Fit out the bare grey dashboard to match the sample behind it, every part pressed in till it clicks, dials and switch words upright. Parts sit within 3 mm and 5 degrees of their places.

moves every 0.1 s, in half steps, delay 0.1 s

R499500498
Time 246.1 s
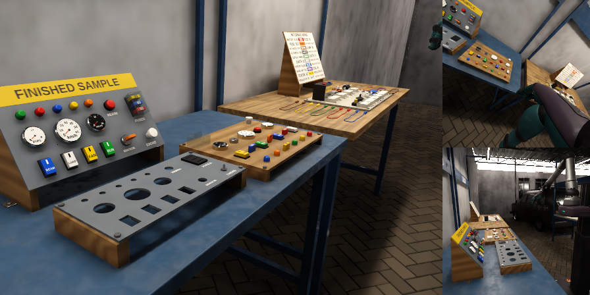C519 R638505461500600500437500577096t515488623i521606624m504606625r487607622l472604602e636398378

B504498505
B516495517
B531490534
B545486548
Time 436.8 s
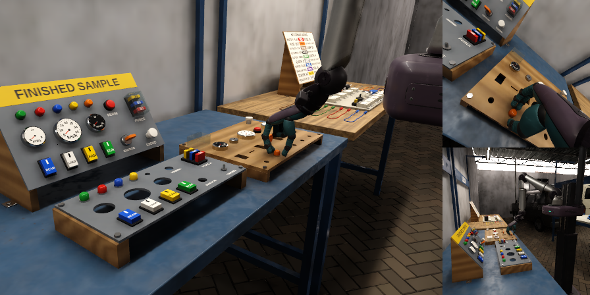C519 R540579476500600500418500558025t515527624i524567625m506567625r490540566l478539559e575440464

hold
Rt500505500i500495500m500496500
hold
Rt500505500i500494500m500496500
Rt500505500i500494500m500495500
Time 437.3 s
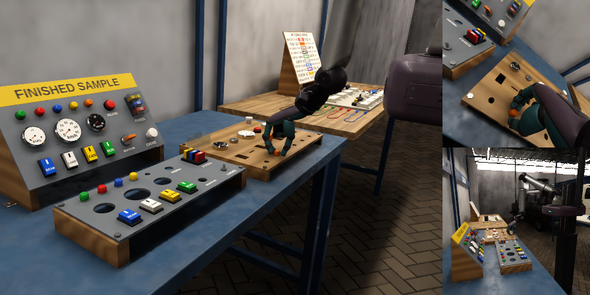C519 R540579476500600500418500558016t515531624i524562626m506563625r490540566l478539559e575440464

Rt500505500i500494500
Rt500505500i500494500m500495500
Rt500502499i499498499m500499500
Rt501506498i499497499m500498499r500500499
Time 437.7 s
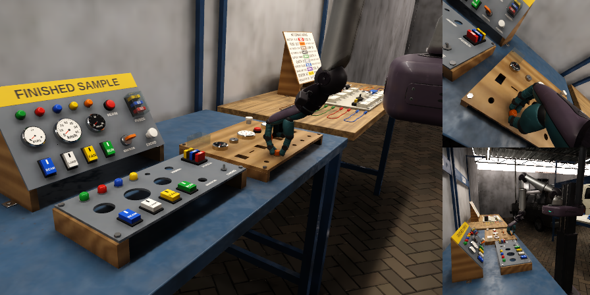C519 R540579476500600500418500558010t515533625i525558626m506560626r490540566l478539559e575440464

Rt501511496i498495498m500496498r500500497l501500497
Rt501513496i499494498m500495498
Rr500500497
R502494499i499493498m499494498r500500497l501501498
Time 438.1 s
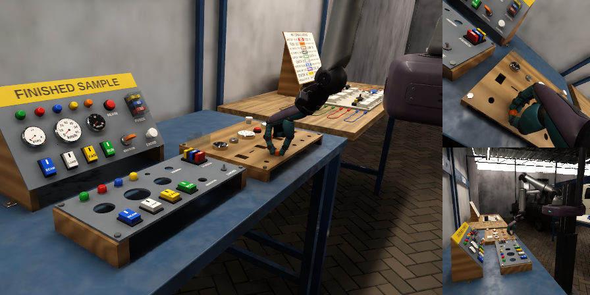C519 R540579476500600500418500558009t515535624i524558626m507560625r490540563l479539557e575440464

R502488499l501501498
R502480499r500500497l501501498
R501472497l500500498
R501462497r500501497l500500498
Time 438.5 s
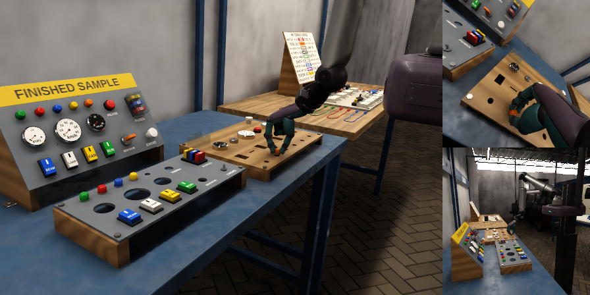C519 R540577476500600500418500558009t515535624i524557626m506559625r490540560l479540554e575439464

R496448495
R490434492r500501498l500501498
R467426480
R438430460
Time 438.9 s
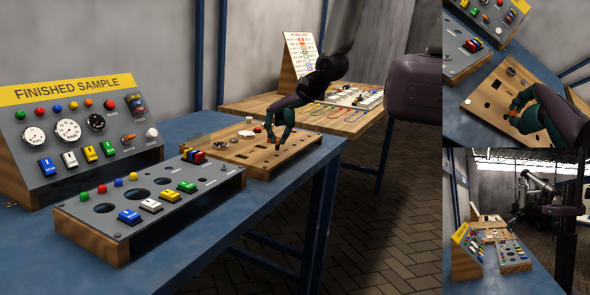C519 R539569475500600500418500558009t514534624i524557626m506559625r490541557l479541552e577432460

R408444443m500495497r500501499l500501499
R389464430
R380480425
R378490424t502512497r499502499
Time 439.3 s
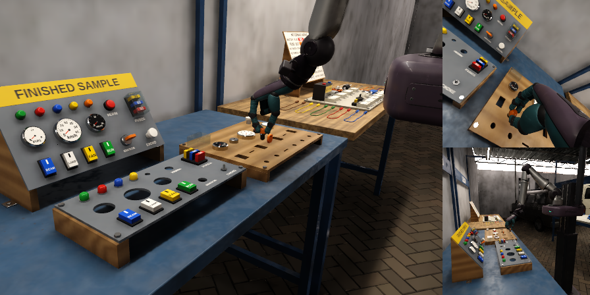C519 R523561466500600500418500558009t514534624i524557626m506559625r490542556l478542551e564423447

R378494424
R377496422
R376498420
R374498421
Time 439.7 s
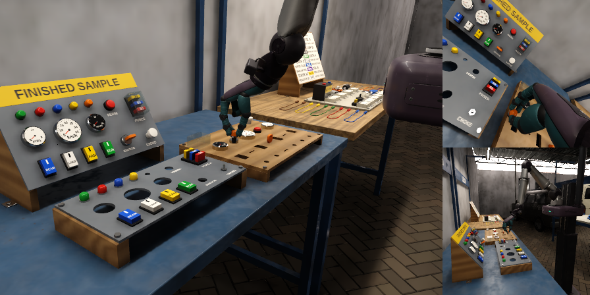C519 R503560454500600500418500558009t515535625i524557626m506560625r490543556l478542551e547423434

R374498421
R375498423
R377498422
R377500422
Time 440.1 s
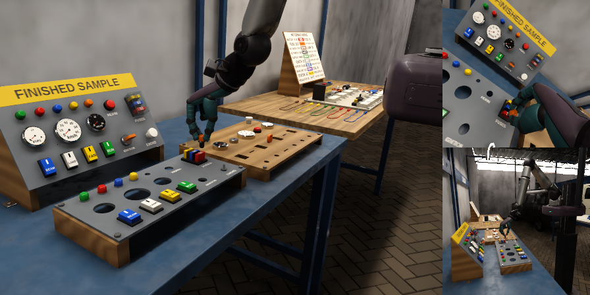C519 R484560443500600500418500558009t515535625i524557626m506560625r490543556l478542551e534425418

R378502424
R381506427
R399516436
R428526453
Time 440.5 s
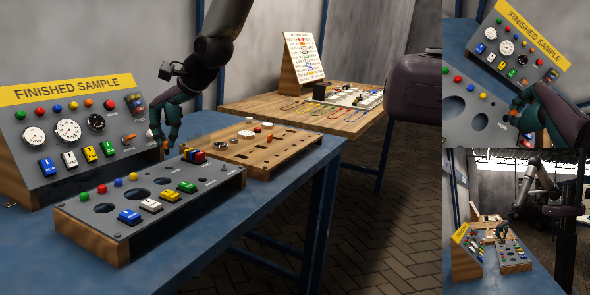C519 R465562432500600500418500558009t515535625i524557626m506560625r490543556l478542551e524431399

R459532473
R482530489
R494520496
R499512498
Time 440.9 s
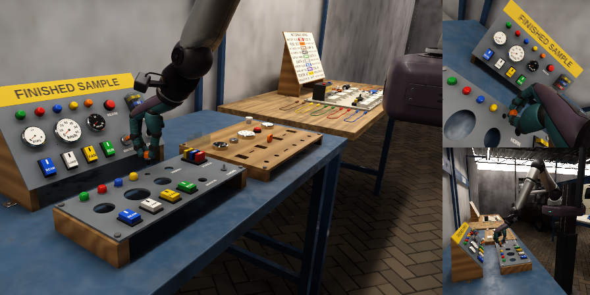C519 R459566428500600500418500558009t515535625i524557626m506560625r490543556l478542551e520436394

hold
hold
hold
Ri498493497m500495498
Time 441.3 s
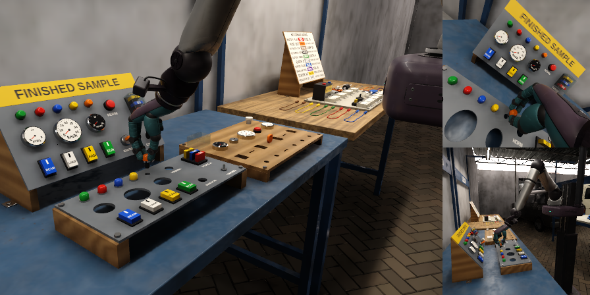C519 R459567428500600500418500558009t515535625i524557626m506560625r490543556l478542551e519438394

hold
hold
hold
hold
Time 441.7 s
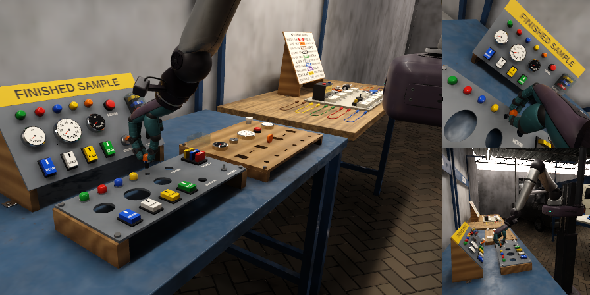C519 R459567428500600500418500558009t515535625i524557625m506560625r490543556l478542551e519438394

R505498502
hold
hold
hold
R503498501
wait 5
R503504501497500499500
R502512499
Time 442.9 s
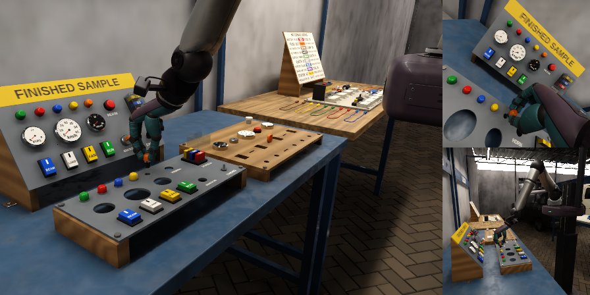C519 R459567428500600500418500558009t515535625i524557625m506560625r490543556l478542551e520438394

R502518499
R502520499
R503520501
R503518501
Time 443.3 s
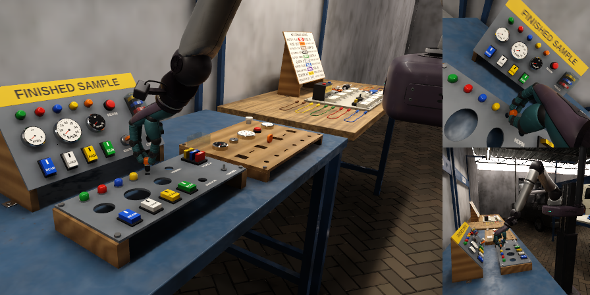C519 R459570428501600499418501558009t515535625i524557625m506560625r490543556l478542551e519439395

hold
R503508501
hold
hold
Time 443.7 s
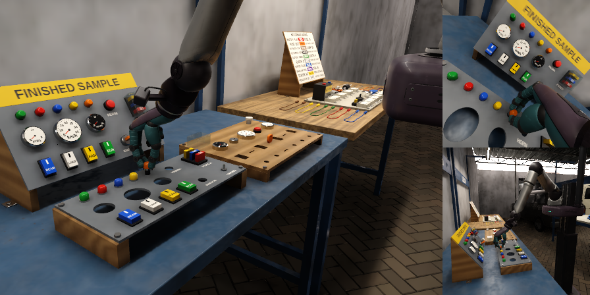C519 R459572428501600499418501558009t515535625i524557625m506560625r490543556l478542551e518441396

hold
hold
R503502501
R503506501
R503510501
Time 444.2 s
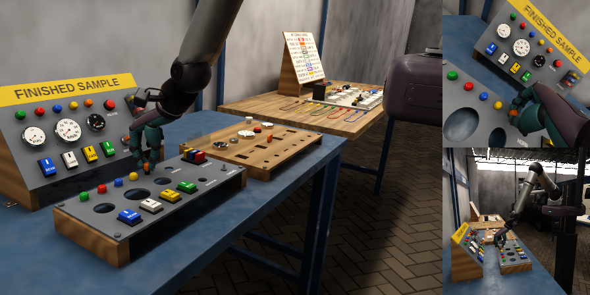C519 R459573428501600499418501558009t515535625i524557625m506560625r490543556l478542551e517442397

R503510501
hold
hold
hold
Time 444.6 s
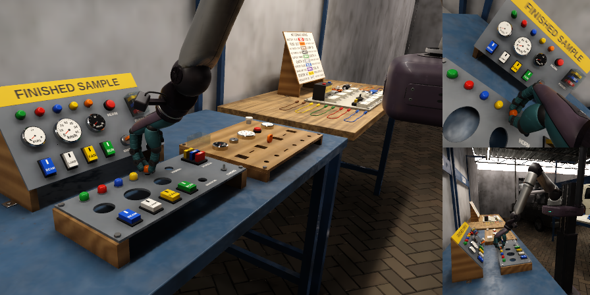C519 R459574428501600499418501558009t515535625i524557625m506560625r490543556l478542551e517443397

hold
R503502501t501506498i499497499m500498499
Rt500501500i500499500m500499500
Rt500498500i500502500m500502500
R503496501t500496500i500504500m500504500
R503488501t500492500i500509500m500509500r500499502l500499501
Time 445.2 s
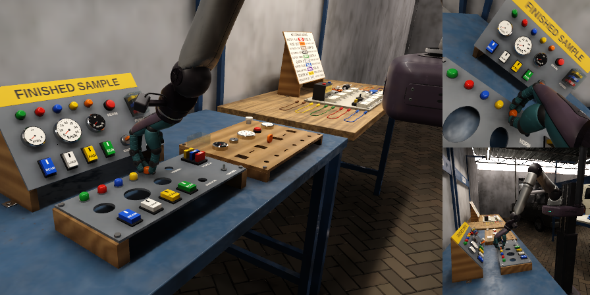C519 R459575428501600499418501558012t514532625i524559626m506561625r490543556l478542551e517443397

R503478501t500493499i500509499m500507500r501496504l501497503
R501470502t501496499i500505499m500503500r500499505l500499504
R497470503t501500500i500501500m500499500r500499503l500499503
R488476512r500501505l501499506
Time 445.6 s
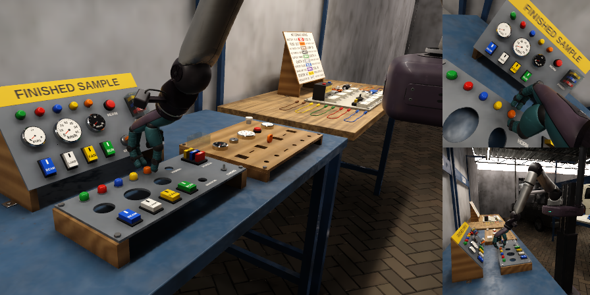C519 R459572429500600499418501558026t515526624i524567625m506568625r490541560l478540554e518440396

R480486520503500501500
R479496521
R485502516r500500502
R493506510
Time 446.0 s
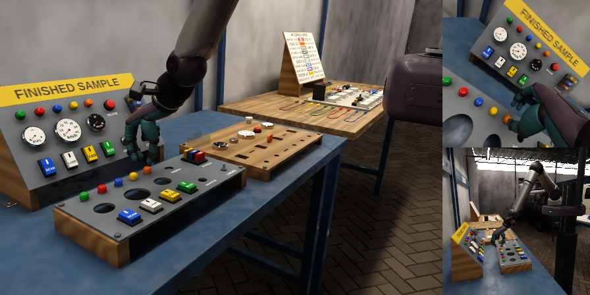C519 R456570431500600500418500558025t515527625i524567625m506567625r490541564l479539559e517441395

R498508505r500499501
R501516502r500499501
R503520501
R503522501
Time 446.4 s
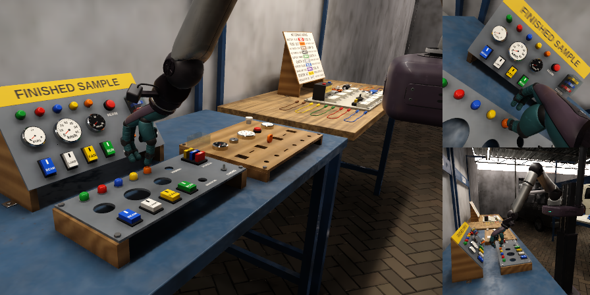C519 R455571432500600500418500558025t515527625i524567625m506567625r490540566l479539559e517443396

R504524500
R504524500
hold
Rt500502500
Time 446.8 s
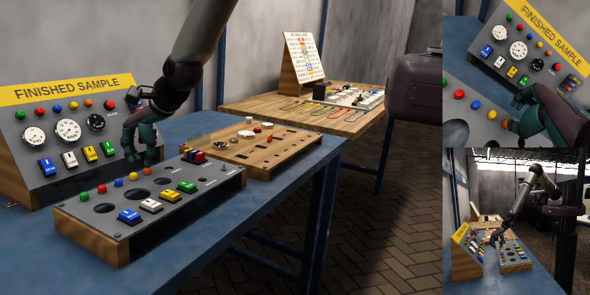C519 R455572432500600500418500558026t515526624i524567625m506567625r490540566l479539559e516444396

hold
R504522500
Rt500502500
R504520500t500496500i500506500m500506500
R504508500t500496500
R506492499t500495500
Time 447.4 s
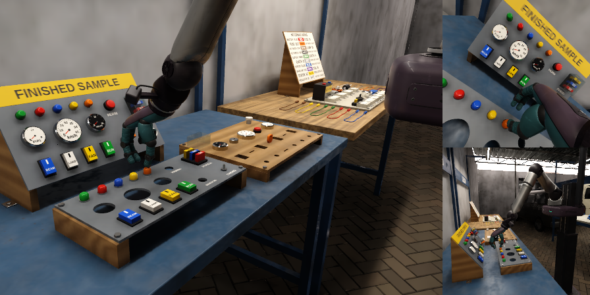C519 R454572432500600499418501558030t515525624i524570625m506570625r490540566l479539559e516444396

R509478505t500495501
R515464513t500494501
R528456542t500498500
R546460572
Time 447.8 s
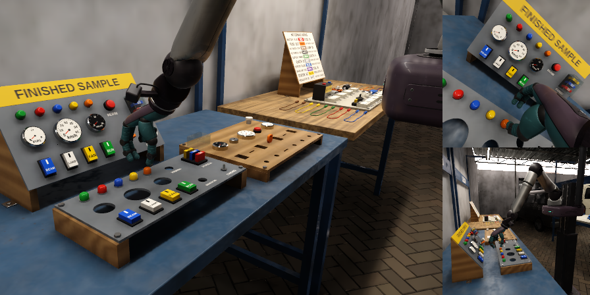C519 R455569433500600500418500558038t515519625i524573625m506573625r490540566l479539559e518440397

R559472601t500501500
R566482617t500501500
R570490626
R574496629
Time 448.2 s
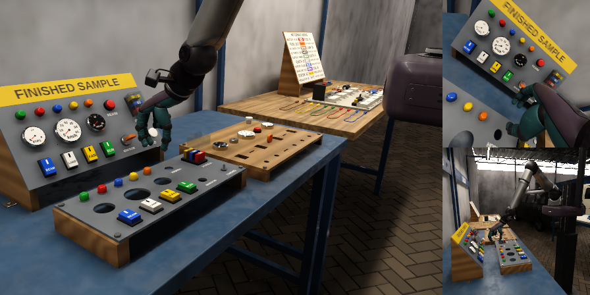C519 R462565445500600500418500558037t515520624i524573625m506573625r490540566l479539559e523436411

R575498631
R577498632
R577498632
R577498632
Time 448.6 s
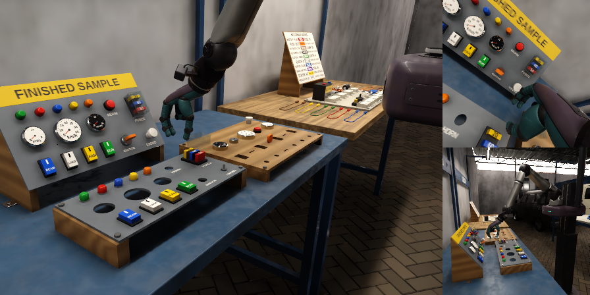C519 R475565468500600500418500558037t515520624i524573625m506573625r490540566l479539559e537435437

R576498633
R575498631
R575498631
R575498631
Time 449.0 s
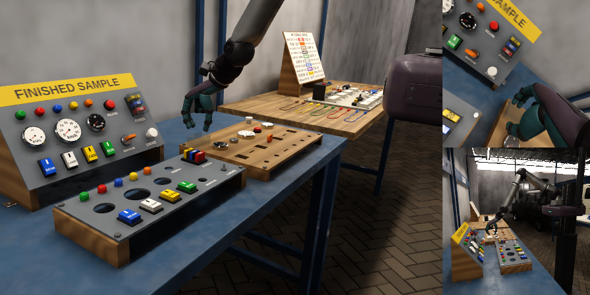C519 R485565485500600500418500558037t515520624i524573625m506573625r490540566l479539559e548437449

R577498632
R577498632
R577498630
R575498631
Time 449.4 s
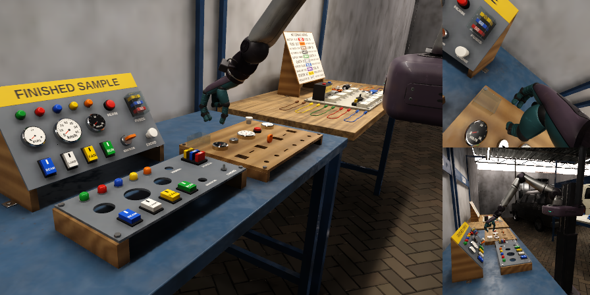C519 R498565508500600500418500558037t515520624i524573625m506573625r490540566l479539559e569444465

R575498631
R577498630
R577498630e572570538
R576498628
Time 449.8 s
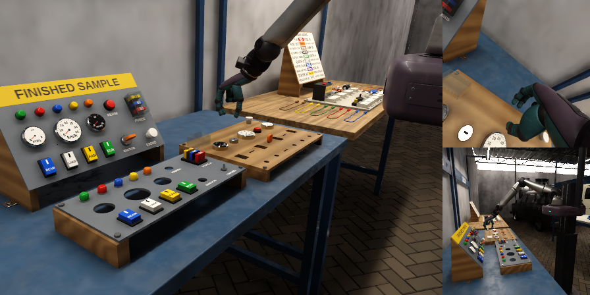C519 R508565526500600500418500558037t515520624i524573625m506573625r490540566l479539559e580451471

R574500629
R572502625
R565506609
R553508588
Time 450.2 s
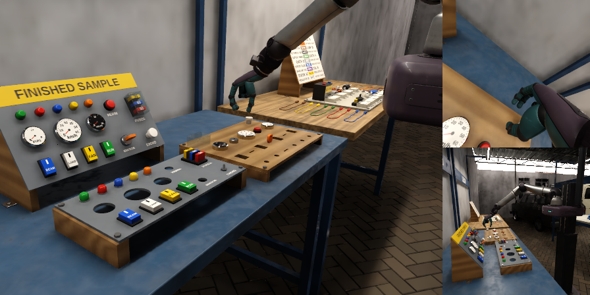C519 R519565546500600500418500558037t515520624i524573625m506573625r490540566l479539559e588463475

R535510557
R522510534
hold
hold
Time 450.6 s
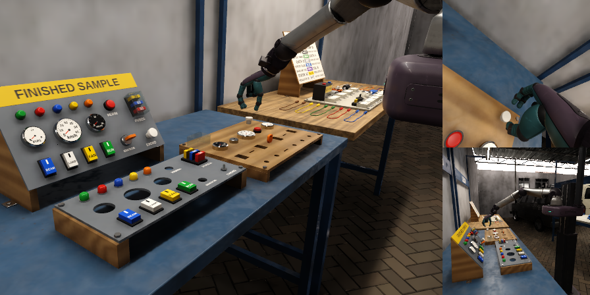C519 R526567558500600500418500558037t515520624i524573625m506573625r490540566l479539559e589474477

R502500499
hold
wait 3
R501498497
R500498496
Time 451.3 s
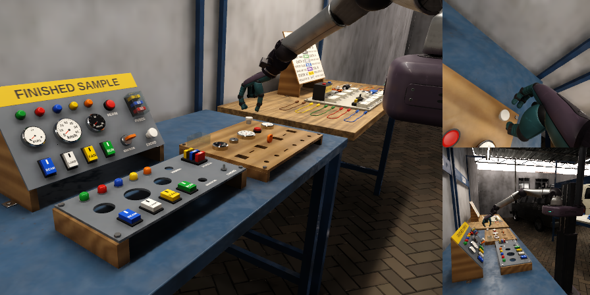C519 R527567559500600500418500558037t515520624i524573625m506573625r490540566l479539559e589475477

R498498495
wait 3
R501496497
hold
hold
R501508493
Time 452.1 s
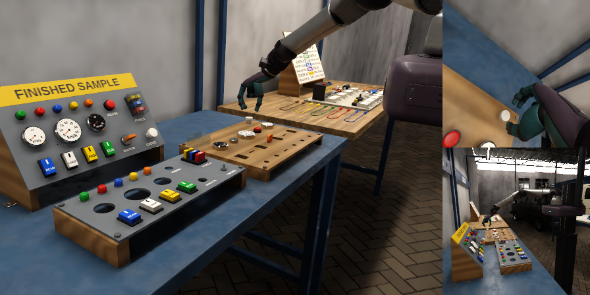C519 R526567558500600500418500558037t515520624i524573625m506573625r490540566l479539559e589474477

R500522489
R500540489
R499548494
R500544496
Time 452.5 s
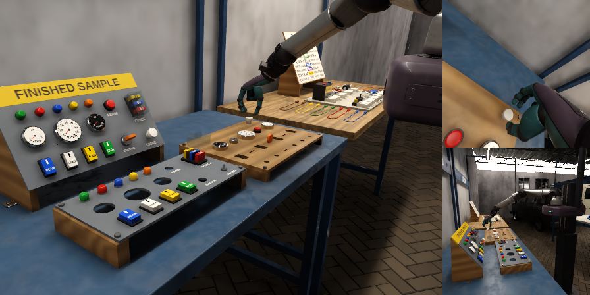C519 R526572557500600500418500558037t515520624i524573625m506573625r490540566l479539559e589477477

R499532498
hold
hold
hold
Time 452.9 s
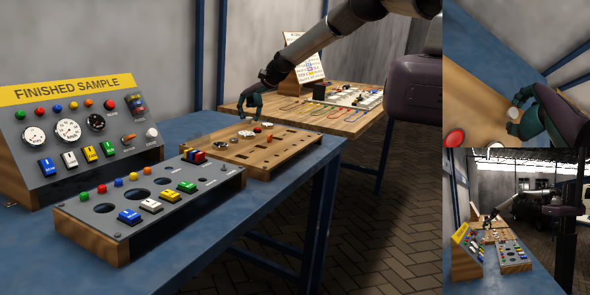C519 R526576558500600500418500558037t515520624i524573625m506573625r490540566l479539559e588481477

hold
Rt500505500i500495500m500495500
hold
Rt500505500i500494500
Rt500504500i500494500m500495500
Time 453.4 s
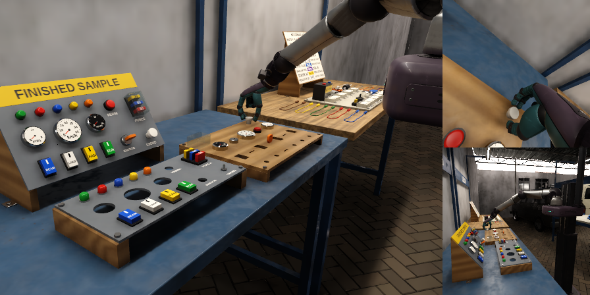C519 R526577558500600500418500558029t515524624i524568626m506568625r490540566l479539559e588481477

Rt500504500i500494500
Rt500504500i500494500m500495500
Rt500499500i500499500m500495500
Rt500499500m500495500
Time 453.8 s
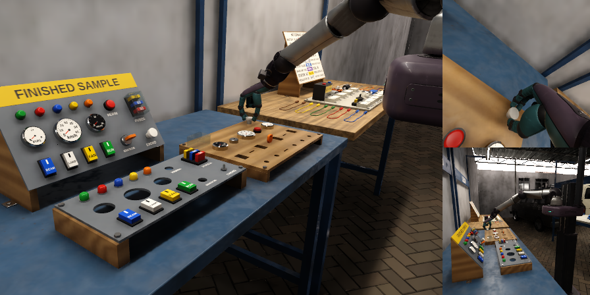C519 R526577558500600500418500558021t515527625i524563626m506564625r490540566l479539559e588481477

Rt500505499i499496499m500499499
Rt501512498i499494499m500499499r500500497l500501498
Rt500508498i499496499m500501499l500500497
R500492496t501508498m500499499r500500497
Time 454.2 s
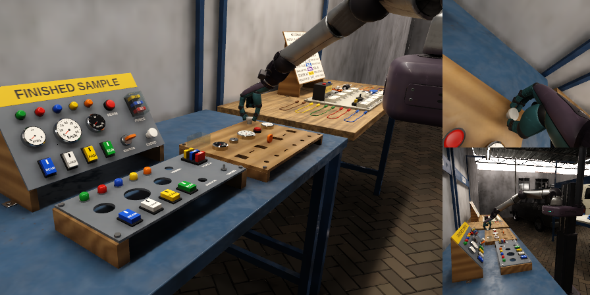C519 R526577558500600500418500558020t515528625i524562626m506563625r490540564l479539558e588481477

R500486496t501508498i499495498m500497498r500500497l501500498
R500472496r500500497l501501498
R500458491t501508498i499494498r500500497l501501498
R496440471t501509498m500497499r500500497l500500498
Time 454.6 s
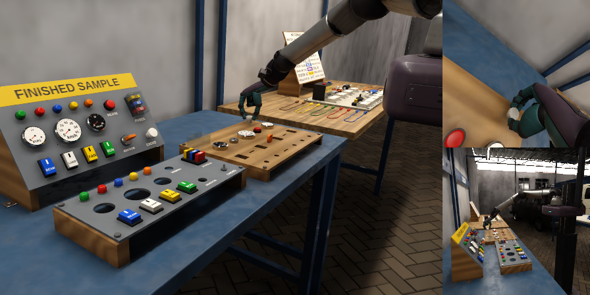C519 R526575557500600500418500558019t515528624i524562626m506563625r490540561l479539556e589479477

R490428443l500500498
R485432408r500501497l500500498
R481448381t502510498m500496499l500501498
R477470363t502511497i499493498
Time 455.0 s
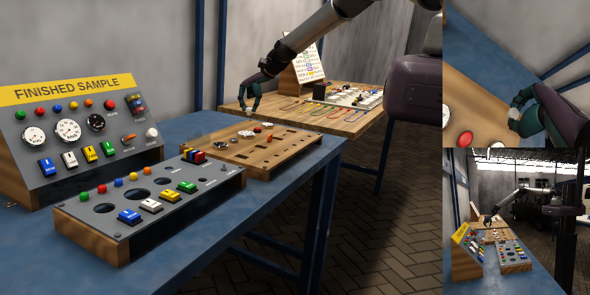C519 R524565549500600500418500558019t515528624i524562625m506563625r491541558l479540553e592461475

R474484356t502512497r499501499l500501499
R475494353l500501499
R474496351r499501499
R474498351r500502499
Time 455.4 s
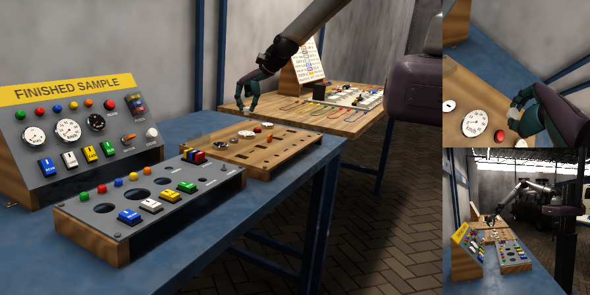C519 R521562530500600501418500558019t515528624i524562625m506563625r490542557l478541551e591450472

R474498351
R474500351
R474498351
R475498353
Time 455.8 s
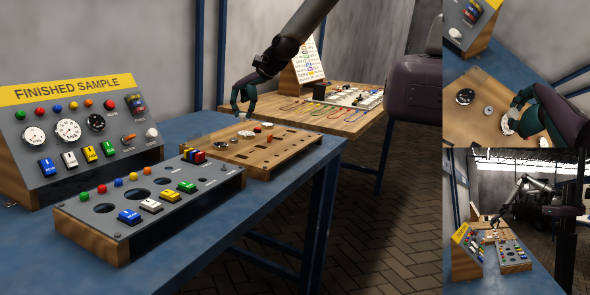C519 R516562505500600500418500558019t515528624i524562625m506563625r490543556l478541551e582437464

R475498353
R473500354
R473500354
R473498354
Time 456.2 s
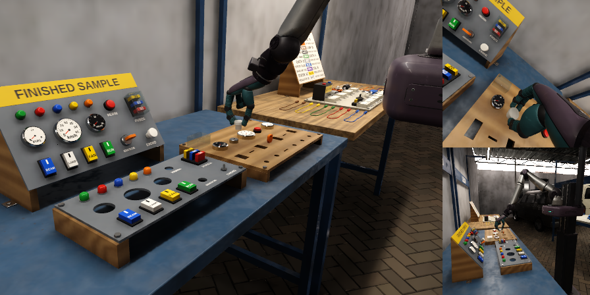C519 R512562485500600500418500558019t515528624i524562625m506563625r490543556l478541551e573432459

R475498353e425478446
R475498353e427482445
R476500355e426488444
R478502359e423494441
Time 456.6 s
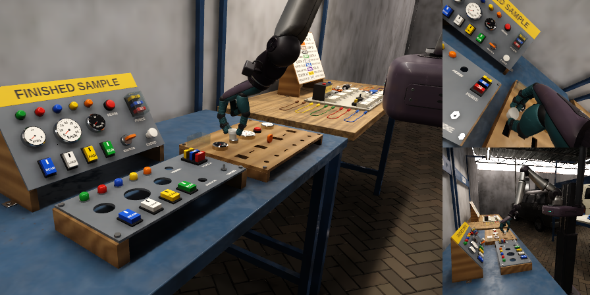C519 R506562460500600500418500558019t515528624i524562625m506563625r490543556l478541551e559427448

R479506367e425500442
R483514396e435510459
R490522430e450522477
R496524462
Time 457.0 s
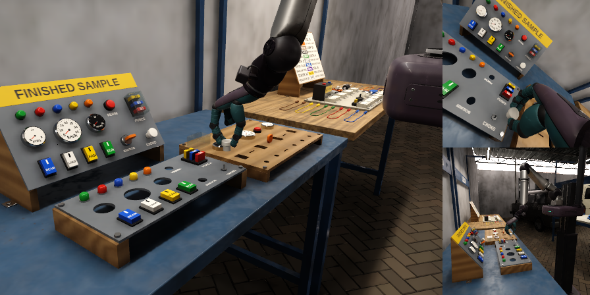C519 R503563441500600500418500558019t515528624i524562625m506563625r490543556l478541551e548428441

R499522483
hold
R502506499
hold
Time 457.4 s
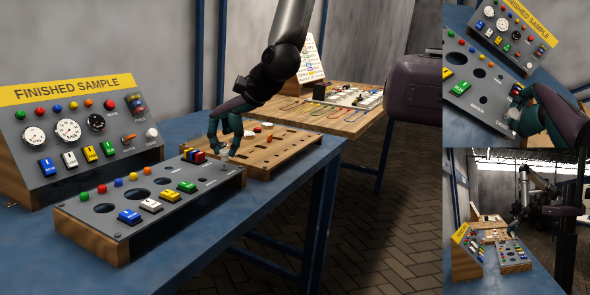C519 R502567437500600500418500558019t515528624i524562625m506563625r490543556l478541551e545431441

hold
hold
hold
hold
R503500501
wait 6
R503506501t503511497
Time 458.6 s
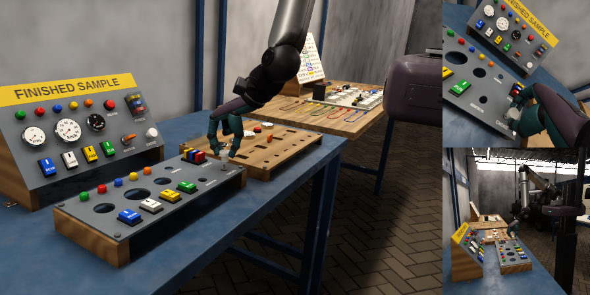C519 R502567438500600500418500558019t515528624i524562625m506563625r490543556l478541551e545431441

R501512502499500503500
R502518504
R501520502
hold
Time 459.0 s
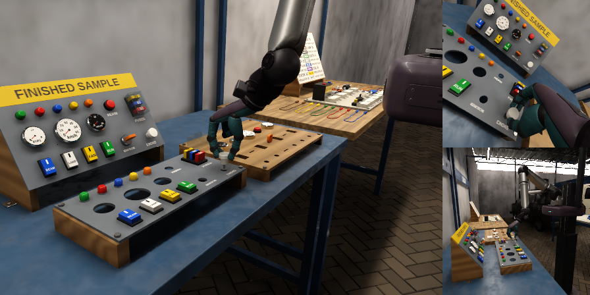C519 R502569438499600500418499558019t516528624i524562626m506563625r490543556l478541551e545434443

hold
R503502501500500500500
hold
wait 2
R502508499
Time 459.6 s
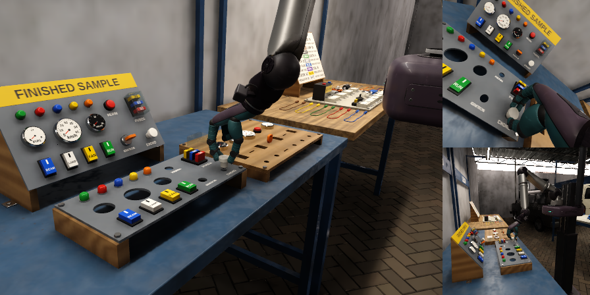C519 R502570438499600500418500558019t516528624i524562626m506563625r490543556l478541551e545435444

R502516499
R502520499t500511498
R502516499
hold
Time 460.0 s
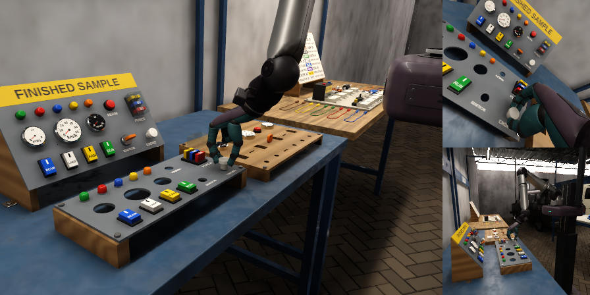C519 R502572438499600500418499558019t516528624i524562625m506563625r490543556l478541551e544437445

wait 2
R504506500t501509498i499495499m500497500
R504502500t500503500i500498500m500499500
R504500500t500499500i500501500m500501500
R504498498t500497500i500503500m500503500
R504484498t500495500i500505500m500505500
